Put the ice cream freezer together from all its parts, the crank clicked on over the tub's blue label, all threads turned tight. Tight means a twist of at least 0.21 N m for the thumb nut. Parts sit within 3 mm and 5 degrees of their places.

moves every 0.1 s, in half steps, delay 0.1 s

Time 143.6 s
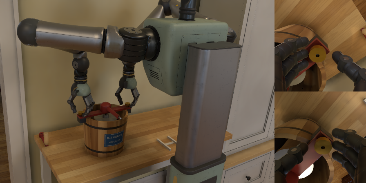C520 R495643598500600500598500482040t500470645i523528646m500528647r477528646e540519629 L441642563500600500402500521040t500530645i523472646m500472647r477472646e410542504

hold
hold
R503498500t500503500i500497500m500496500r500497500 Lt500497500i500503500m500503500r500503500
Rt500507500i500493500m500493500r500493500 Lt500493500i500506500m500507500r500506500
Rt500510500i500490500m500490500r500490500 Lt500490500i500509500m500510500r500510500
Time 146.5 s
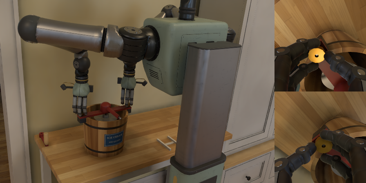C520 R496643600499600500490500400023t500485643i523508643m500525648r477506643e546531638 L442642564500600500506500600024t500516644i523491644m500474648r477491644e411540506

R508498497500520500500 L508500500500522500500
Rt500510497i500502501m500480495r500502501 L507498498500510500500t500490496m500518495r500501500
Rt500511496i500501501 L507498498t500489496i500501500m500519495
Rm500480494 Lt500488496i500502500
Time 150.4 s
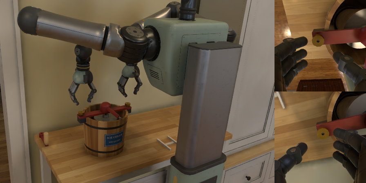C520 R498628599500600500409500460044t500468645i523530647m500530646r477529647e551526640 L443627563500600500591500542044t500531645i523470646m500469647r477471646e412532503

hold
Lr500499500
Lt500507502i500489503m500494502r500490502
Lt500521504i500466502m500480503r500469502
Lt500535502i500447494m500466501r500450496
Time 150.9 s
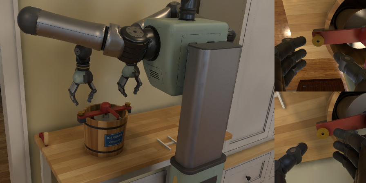C520 R498628599500600500409500460044t500468645i523530647m500530646r477529647e551526640 L443627563500600500591500542050t500534646i523464648m500466648r477465648e412532503

Lt500535499i500443482m500467498r500443484
Lt500528496i500465485m500475497r500464486
Lt500515496i500483490r500482489
Lt500508498i500491493r500488491
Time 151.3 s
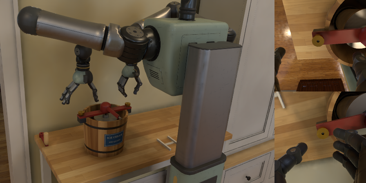C520 R498628599500600500409500460044t500468645i523530647m500530646r477529647e551526640 L443627563500600500591500542124t500571647i523406636m500429647r477407637e412532503

Li500493494
R506498503 L500498500500498500500t500500499m500502499
R519494518 L490500502500484500500t500495500m500506500
R538488538501498501500 L480504504501466501500t500491499m500508499
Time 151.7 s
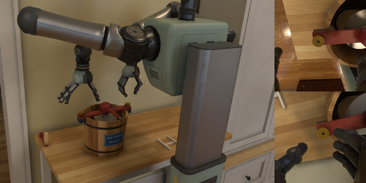C520 R499628599500600500409500459044t500468645i523530647m500530646r477529647e551526640 L443627563500600500590500544126t500574646i523398629m500428647r477397629e412532503

R557482559 L469510507501450501500t500490499m500509500
R571478574500498500500 L458512510500436500500t500490499m500510499e498508493
R574478579500496500500 L452512510500430500500t500492500m500510500e500504497
R574478579 L454512509501430501500t500493500m500511500
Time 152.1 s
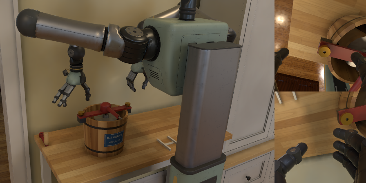C520 R511624613499600500409499458044t500468645i523530647m500530646r477529647e566524647 L434630565501600500565500576105t500562645i523398629m500440647r477397629e411534501

R574476579501498499500e600482516 L454516506501430501500t500494500m500511500
R572478578501498499500e595484509 L452516507501430501500t500494500m500511500
R560480564 L454518509500430503500t500493499m500511500
R547486549500498500500 L454518509500428503500t500492499m500511500
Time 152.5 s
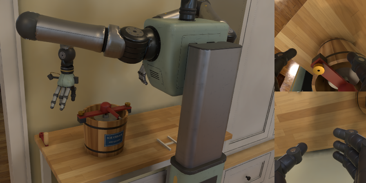C520 R526620630499600500410500456044t500468645i523530647m500530646r477529647e588520651 L423634567501600500517500599085t500556645i523398629m500453646r477397629e411536500

R528492526 L454522509501428501500t500492500m500512500
L456522509501430501500t500491500m500511500
L458526507501430501500t500491500m500505500e499506518
L458528507501430501500t500491500m500504500e499506521
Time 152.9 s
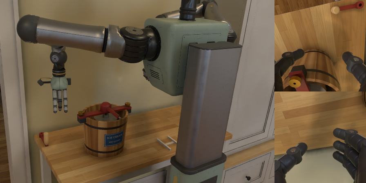C520 R531618635499600500410499455044t500468645i523530647m500530646r477529647e598520652 L413639569500600500463500593063t500547645i523398629m500466647r477397629e411539501

L461530507501430501500t500491500
L463534507501430501500t500490500
R503500500 L469536507500432503500t500497500i500500501m500506499
L470538505500430503500t500491498i500502502m500517496r500503502
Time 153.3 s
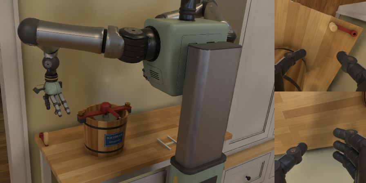C520 R531618634499600500410500456044t500468645i523530647m500530646r477529647e597520652 L404646571500600500421500561050t500537645i523398629m500469647r477397629e410542504

L475540507501430501500t500498500i500500501m500499500r500501500
L480544504501430501500t500497500m500495501r500499499
L487548502501430501500i500499499
L490550502501430501500
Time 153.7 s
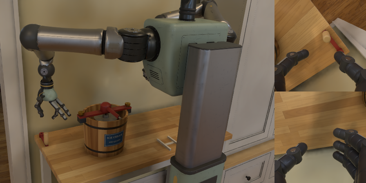C520 R531619635500600500410500456044t500468645i523530647m500530646r477529647e597520652 L398656572500600500401500512044t500533645i523398629m500471646r477398629e410548508

L496550502501430501500e501528525
L499550501501432501500
L500540500501442501500
L503530497500458500500
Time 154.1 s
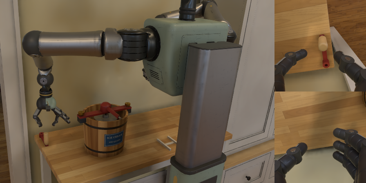C520 R531618635499600500410500456044t500468645i523530647m500530646r477529647e597520652 L396668573500600500408500462045t500532645i523398629m500470646r477397629e411554512

L504514498500478500500
hold
hold
hold
hold
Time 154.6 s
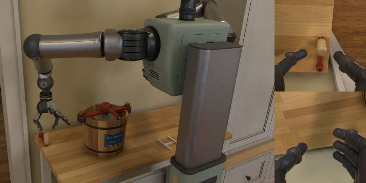C520 R531618635500600500410500456044t500468645i523530647m500530646r477529647e597520652 L397671572500600500414500449045t500532645i523398629m500470646r477397629e411557513

L500498500
hold
hold
hold
L497508506500498500500
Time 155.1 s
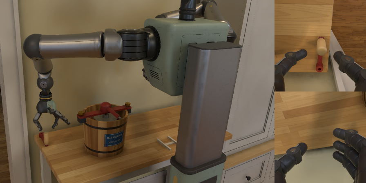C520 R531619635500600500410500456044t500468645i523530647m500530646r477529647e597520652 L396671573500600500414500449045t500532645i523398629m500470646r477397629e411557513

L492520512
R501500501 L491534513500498500500
L492542512
L497544506
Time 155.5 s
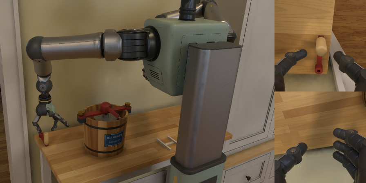C520 R531619635500600500410500456044t500468645i523530647m500530646r477529647e597520652 L394677575501600500415500448045t500532645i523397629m500470646r477397629e412560517

L501542501
L503532497
L504518498501500501500
L501506499
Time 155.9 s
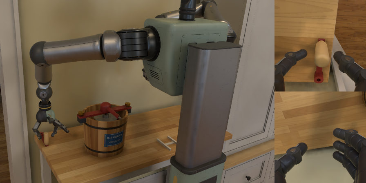C520 R530619635500600500410500456044t500468645i523530647m500530646r477529647e597520652 L394685575500600500415500447045t500532645i523397629m500470646r477397629e413565521

L501500499
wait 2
Lt500499500m500501500
Lt500495500m500505500
hold
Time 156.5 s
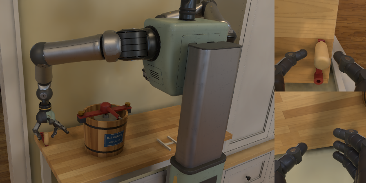C520 R531619635500600500410500456044t500468645i523530647m500530646r477529647e597520652 L394686575500600500415500447044t500532645i523397629m500470646r477397629e414566521

Lt500495500m500504500
Lt500495500m500504500
Lt500495500m500504500
Lt500496500m500504500
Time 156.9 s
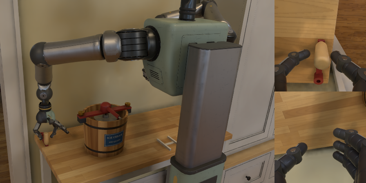C520 R531619635500600500410500456044t500468645i523530647m500530646r477529647e597520652 L394686575500600500415500447033t500526645i523397629m500476646r477397629e414566521

Lt500496500m500504500
Lt500496500m500504500
Lt500496500m500504500
Lt500496500m500504500
